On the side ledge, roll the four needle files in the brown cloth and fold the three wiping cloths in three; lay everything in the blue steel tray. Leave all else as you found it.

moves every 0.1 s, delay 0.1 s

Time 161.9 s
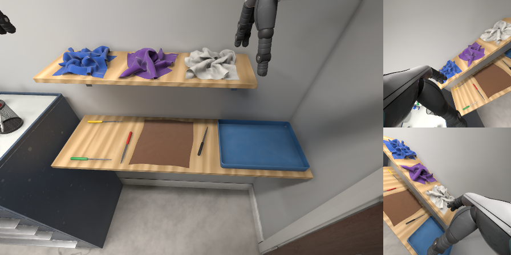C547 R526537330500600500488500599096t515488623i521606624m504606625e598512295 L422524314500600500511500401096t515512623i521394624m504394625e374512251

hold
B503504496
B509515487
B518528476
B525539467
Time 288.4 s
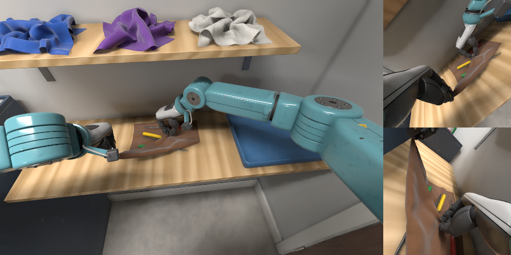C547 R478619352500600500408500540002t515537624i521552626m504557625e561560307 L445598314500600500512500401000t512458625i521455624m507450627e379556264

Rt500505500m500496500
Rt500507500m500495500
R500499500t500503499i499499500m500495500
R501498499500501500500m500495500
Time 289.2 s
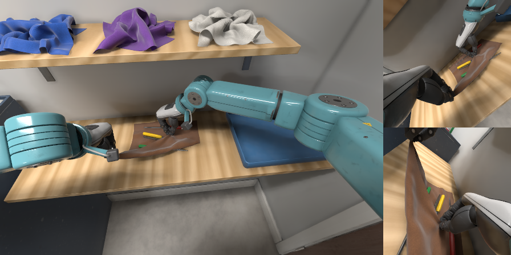C547 R479617351500600500410500544000t515539625i521552626m504550626e563559307 L445598314500600500512500401000t512458625i521455624m507450627e379556264

R505491496500506500500
R506491496500506500500i495484492
R505492497500505500500i497482492m502493496
R503494498499504500500e505493501
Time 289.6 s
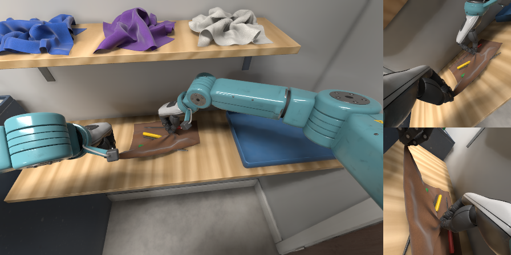C547 R481613350500600501414500552000t513543624i521550625m503549625e567557308 L445598314500600500512500401000t512458625i521455624m507450627e379556264

R502496498499503500500
Rt505528488m501492496
hold
hold
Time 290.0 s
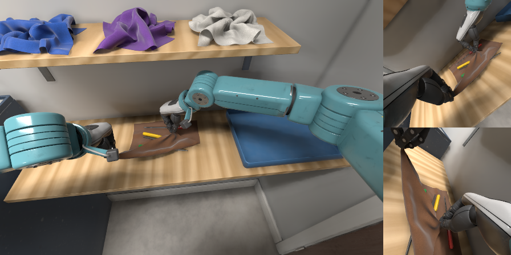C547 R482611349500600500417500555000t514543625i522549625m504549625e569555308 L445597314500600500512500401000t512458625i521455624m507450627e379556264

R503497498500502500500i497482491m501491495
R506492495500505500500 L500500500499500500500
R510488492500508500500 L501501500
R512487490500510500500 L501502500499500500500
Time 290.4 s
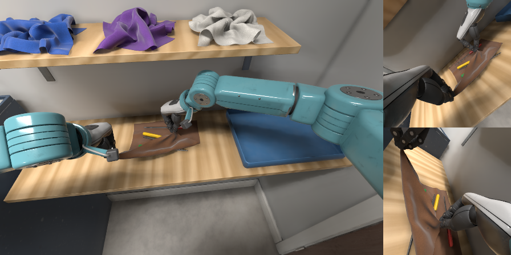C547 R483609348500600500419500558000t514543625i522550626m504550625e570555308 L445598314500600499512499401000t512458625i521455624m507450627e379556264

R513487489500511500500 L501503500498500500500
R513489488500511499500
R513493487500511499500 L501502501499500499500
R512496486500511500500 L501503500498500499500
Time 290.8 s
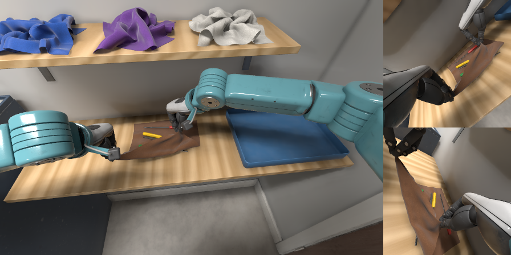C547 R489604344500600500428500570000t514544625i522550626m504550625e577553307 L445598314500600497512498401000t512458625i521455624m507450627e380556264

R512498485499511499500 L501505500
R513498484498510499500 L501505500498500500500
R513499483498510499500 L501506499498500500500
R513499482498510499500 L501507498498500500500
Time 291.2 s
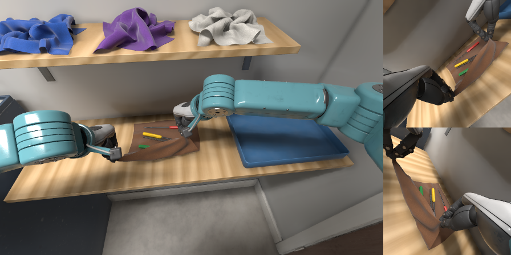C547 R494603337501600499440501580000t514544625i522551626m504550625e581553305 L446600314500600495512495401000t512458625i521455624m507450627e380557265

R512500482498511498500 L501508498
R511500483498511498500e503496500 L501508498498500500500
R510501484498510498500e502497500 L501509498
R509501484498508499500 L501509497498501500500
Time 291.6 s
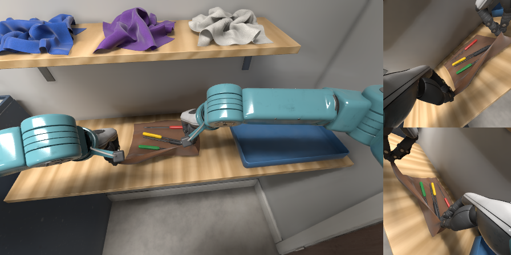C547 R499603330502600497454504588000t514544625i523551626m504550625e583553305 L447603313501600493512493401000t512458625i521455624m507450627e381558265

R508505484497507499500 L501509497498502500500
R508507485497507499500 L501510496498503500500
R507511486497506498500 L500511495498503500500
R507515486497506498500 L500513494498503500500
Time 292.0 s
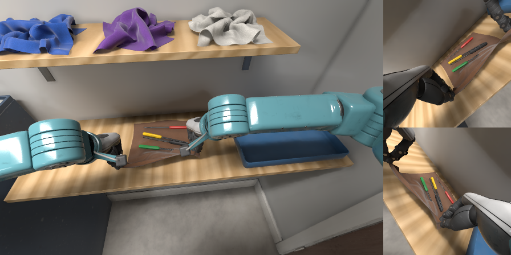C547 R502604323502600493464507593000t514544625i523551626m504550625e584554304 L448607312501599490509490401000t513458625i521455624m507450627e381560264

R506518486497506498500i496481491 L500513493498503501500
R506519487496506499500 L500513493498503501500
R505515490497504499500 L500510495499502500500e498500498
R504511493498503499500 L499507496499501500500t506475488m497515491
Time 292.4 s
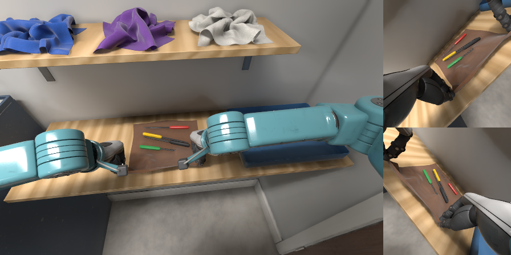C547 R504610317503599489471511595000t514544625i523551626m504550625e584558303 L448611309500599487505487401000t512456624i521456624m508447629e381562263

R502507496 L498504498
hold
hold
hold
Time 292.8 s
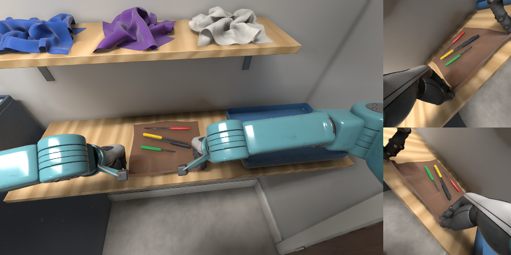C547 R505614315503599487475514596000t514544625i523551626m504550625e584560303 L449614308501599486503486401000t512455623i521456623m509446629e380562263

hold
hold
hold
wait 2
L498500500
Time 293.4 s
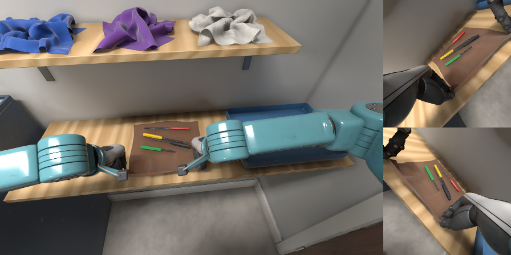C547 R505614314503599487475514596000t514544625i523551626m504550625e584560303 L449614308501599486503486401000t512454623i521456623m509445629e380562263

hold
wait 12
R502501498 L499501498500501500500
R501503496499500499500 L500502496499502500500
R501504493498500499500 L501503493498502501500
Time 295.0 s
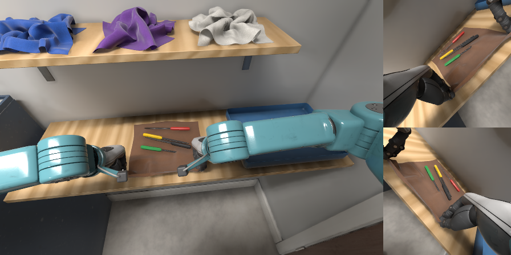C547 R505614314503599486475514596000t514544625i523551626m504550625e584560303 L449614307501599486502486401000t512454623i520456623m509445629e380562262

R500505491498500499500 L502504492498503501500
R501505490498500499500e498500500 L502504491498503500500
R501505490497499499500 L501504490498503500500
R501504490497499499500 L501504490497503500500
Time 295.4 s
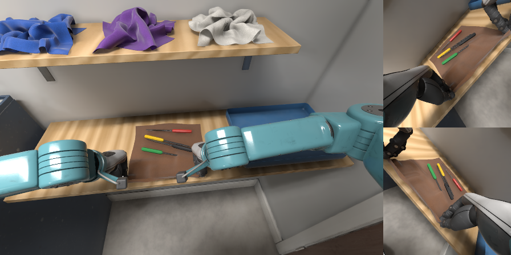C547 R506616310504599484476517596000t514544625i523551626m504550625e583562303 L450616304500599483498483401000t512454623i520457623m509445629e380563262

R501505489497500499500 L501504490497503500500
R501503491 L500503493
R500502494499500500500 L500502495499501501500
hold
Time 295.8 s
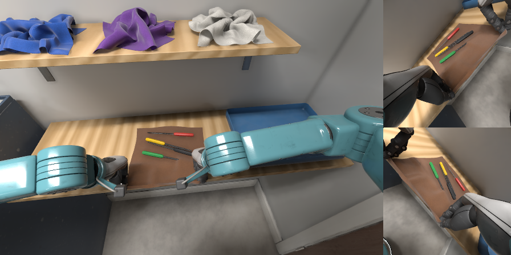C547 R506617306505598481476520595000t514544625i523551626m504550625e583562302 L450617300499598480495480402000t511454623i520457623m509445629e380563261

R501501499 L500500499
hold
hold
R500500500
